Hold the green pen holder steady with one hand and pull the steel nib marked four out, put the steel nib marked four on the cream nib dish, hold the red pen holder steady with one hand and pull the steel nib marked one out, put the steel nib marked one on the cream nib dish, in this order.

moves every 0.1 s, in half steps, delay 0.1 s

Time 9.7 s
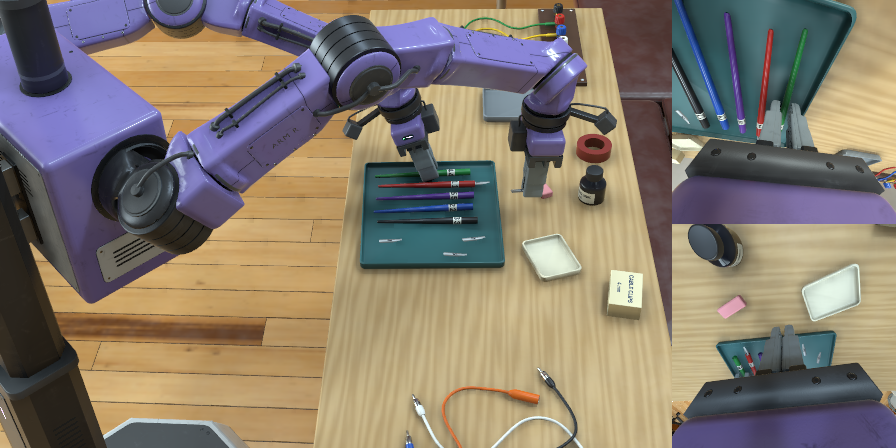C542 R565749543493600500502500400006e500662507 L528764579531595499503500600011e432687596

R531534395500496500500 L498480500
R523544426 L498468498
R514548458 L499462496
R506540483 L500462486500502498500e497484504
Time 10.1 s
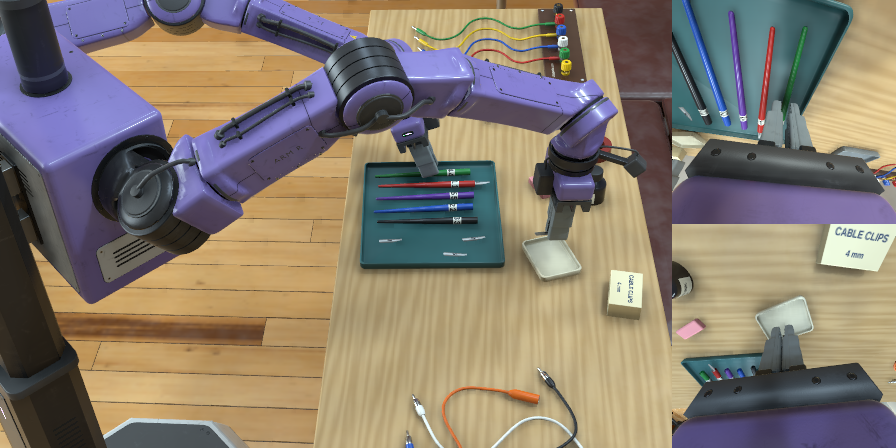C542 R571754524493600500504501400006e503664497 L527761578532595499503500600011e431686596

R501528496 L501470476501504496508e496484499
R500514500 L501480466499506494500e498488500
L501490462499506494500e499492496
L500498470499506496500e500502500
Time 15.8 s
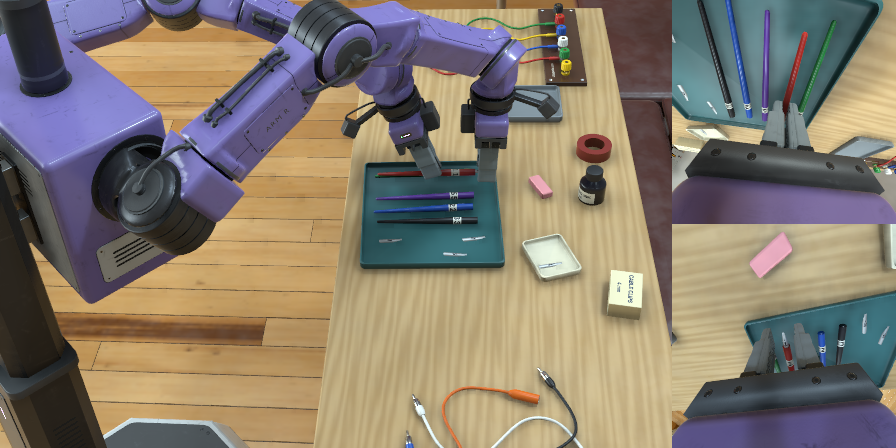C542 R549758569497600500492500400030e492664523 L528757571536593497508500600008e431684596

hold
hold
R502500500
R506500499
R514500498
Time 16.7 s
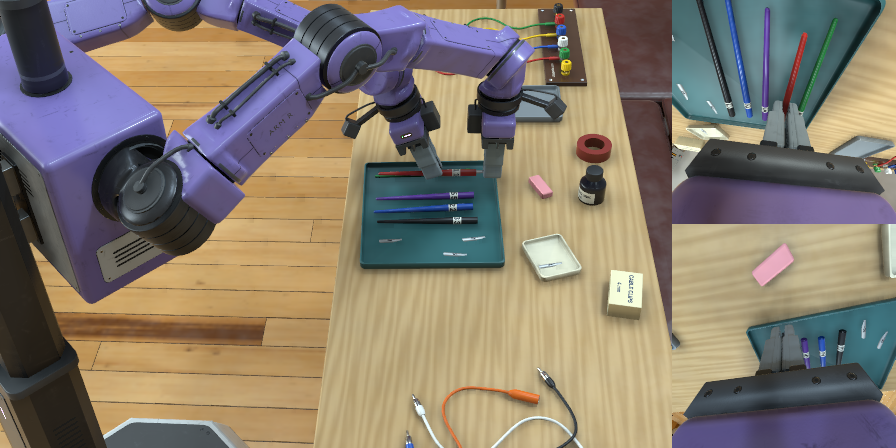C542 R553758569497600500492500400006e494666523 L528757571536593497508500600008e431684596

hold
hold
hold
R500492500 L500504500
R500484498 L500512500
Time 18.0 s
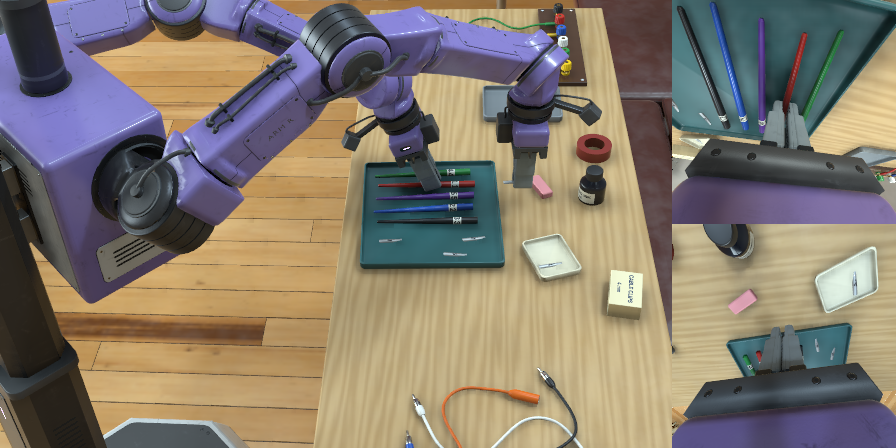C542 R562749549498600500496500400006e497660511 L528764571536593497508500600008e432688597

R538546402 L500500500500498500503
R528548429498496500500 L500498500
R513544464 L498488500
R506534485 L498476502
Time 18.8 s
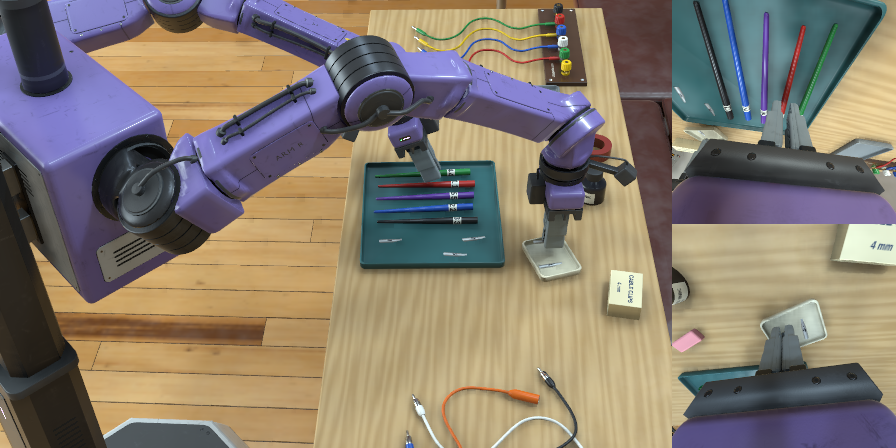C542 R570760529497600500500500400006e503665501 L528759571536593497507500600011e431684598

L459416502500500500540
L455426504500502502540
L461448503500502502540
L469472502500500502540
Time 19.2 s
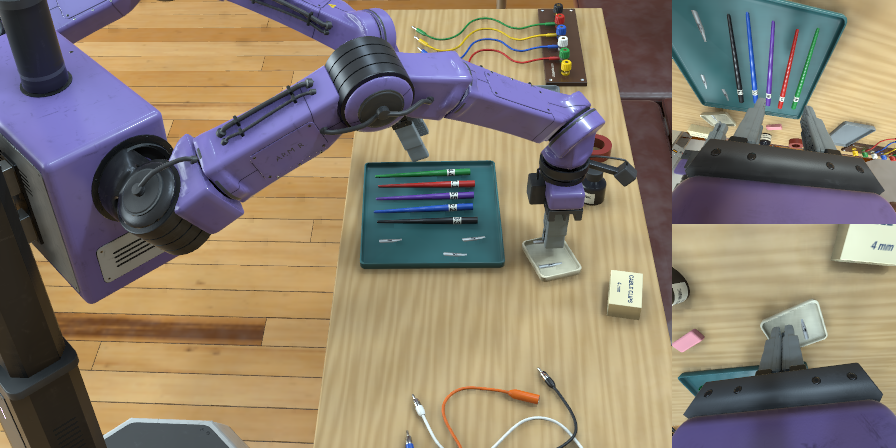C542 R570761529497600500500500400006e503666501 L523744571537593498507500600050e426672603

L482492501500500500514
hold
hold
hold
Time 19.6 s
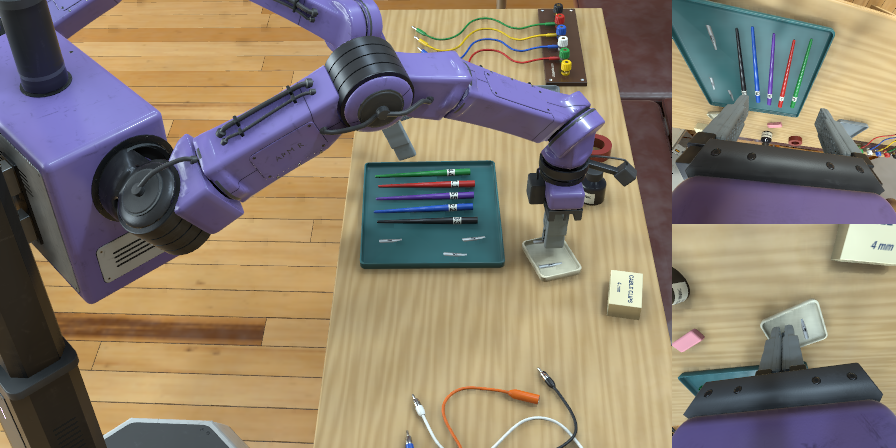C542 R570760529497600500500500400006e503666501 L518739572536593498507500600094e423668605

hold
R500508498
R500516498
R500524498
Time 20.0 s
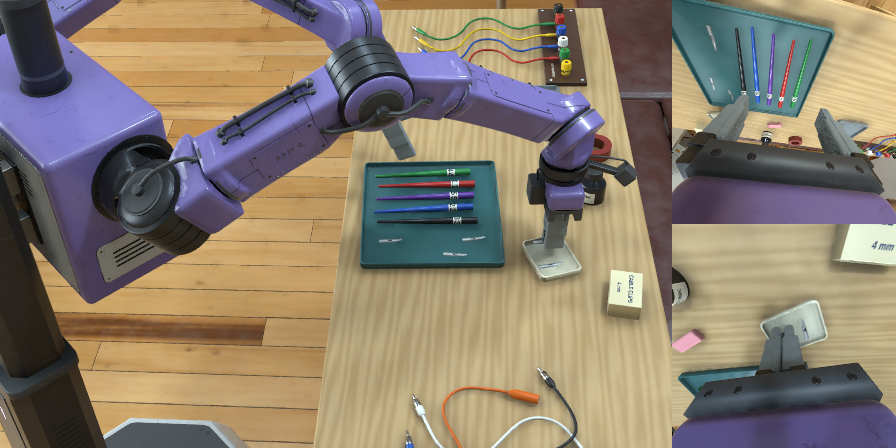C542 R570761529497600500500500400006e503666501 L518739572536593497507500600094e423668605

R500522500
R500516500
hold
hold
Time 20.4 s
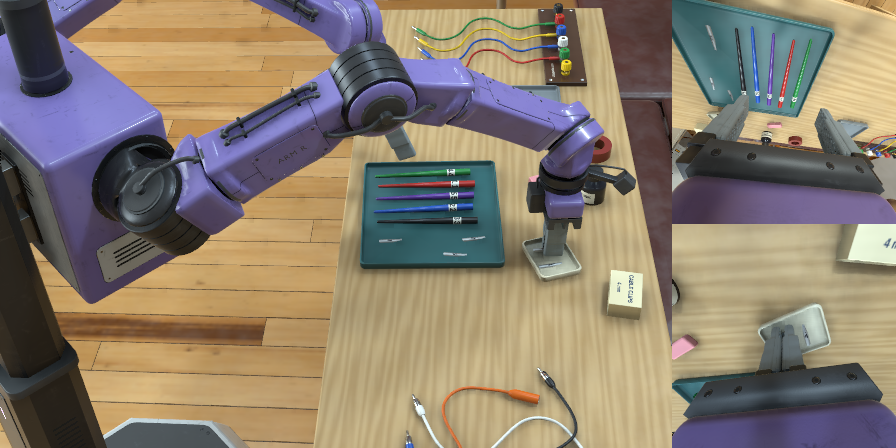C542 R570765529497600500500500400006e504668501 L518739572536593497507500600094e423668605

hold
R500500500500500500510
R500500500500500500507
R500498500
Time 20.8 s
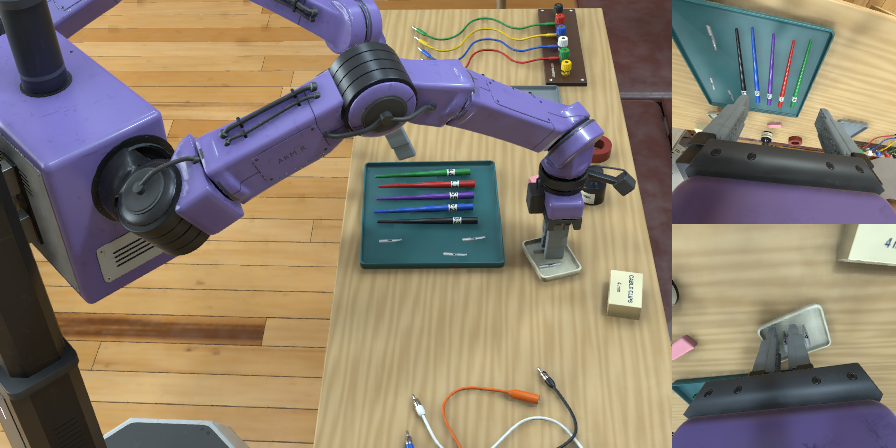C542 R570765529497600500500500400015e504668501 L518739572536593497507500600094e423668605

R500488500
R500474500
R498450500
R494430499
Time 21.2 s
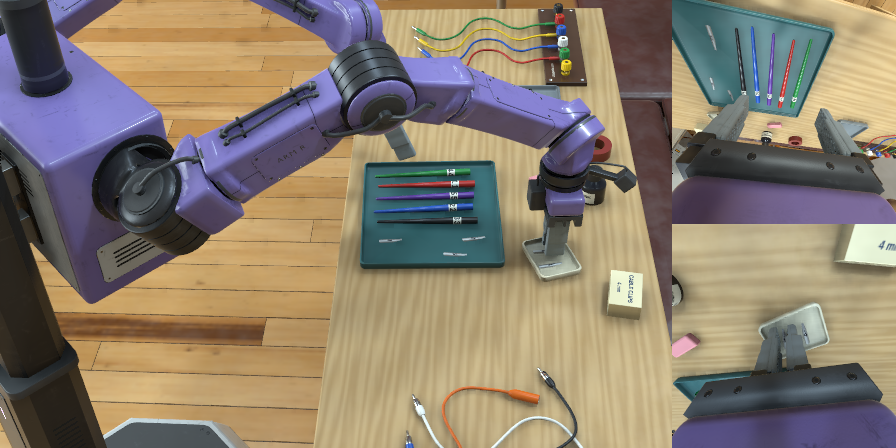C542 R570762529497600500500500400013e504667501 L518739572536593497507500600094e423668605

R482414495e471442488
R471410492500498500540e464434485
R461414488500500500540e458432482
R458424486500500500540e459438478
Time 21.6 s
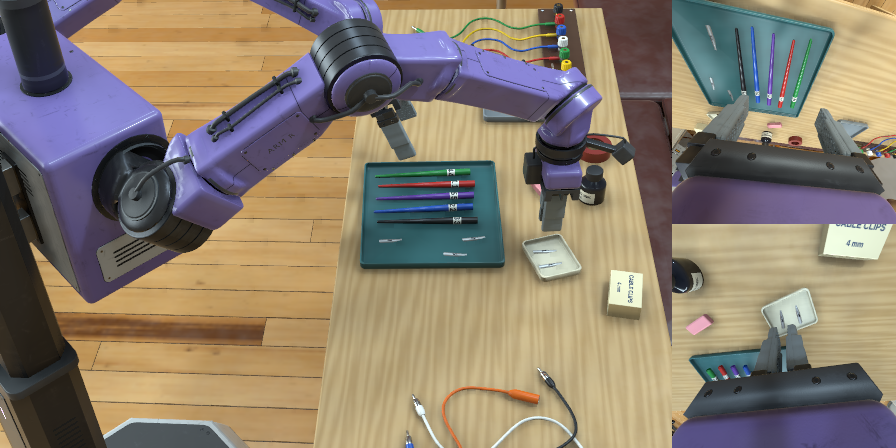C542 R567748528498600500501500400028e499658499 L518739572536593497507500600094e423668605

R464448487500500502540e466454481
R471474490500500502540
R483492494500500502512
hold
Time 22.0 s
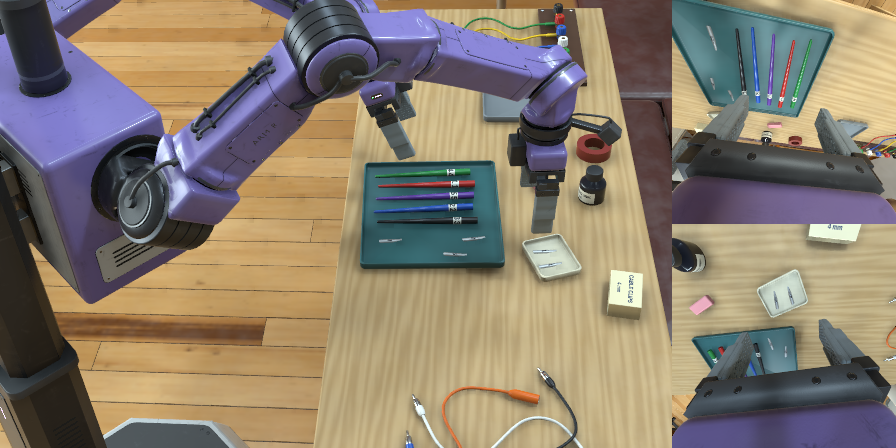C542 R562740526498600500501500400093e493649496 L518739572536593497507500600094e423668605

hold
hold
hold
hold
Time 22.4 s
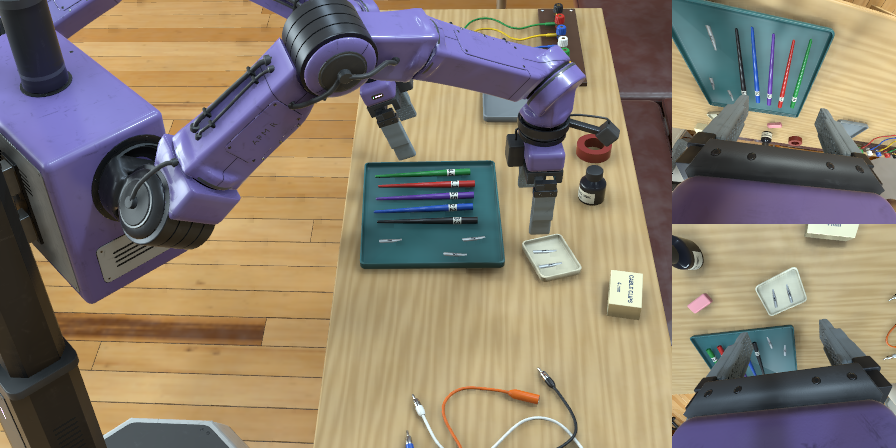C542 R561740526498600500501500400094e493648495 L518739572536593497507500600094e423668605

hold
hold
hold
hold
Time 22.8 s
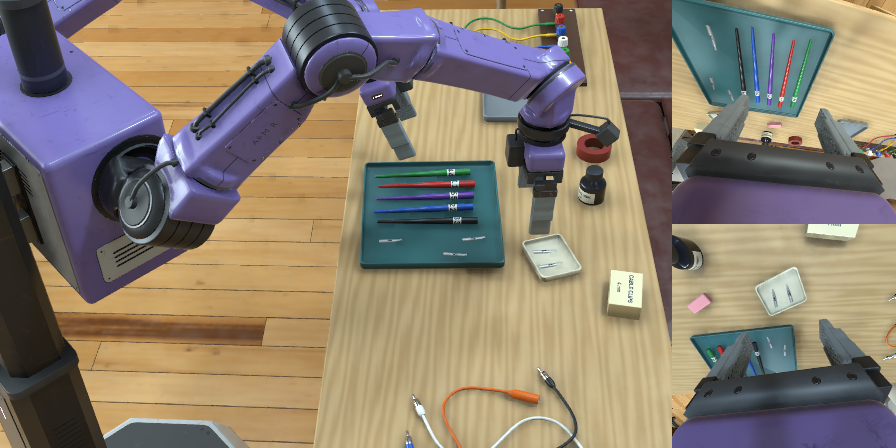C542 R561740526498600500501500400094e493648495 L518739572536593497507500600094e423668605

done
